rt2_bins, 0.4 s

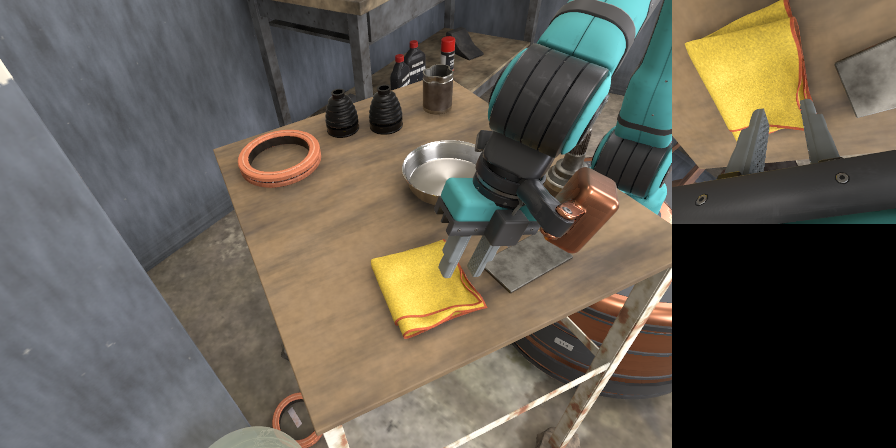R 564 425 862, 30 4 -95, -94 -15 -30, 31. Camera 681 777 1297, 6 -72 -69, -99 4 -13

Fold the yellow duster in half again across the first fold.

0 125 127 110 125 145 130 193
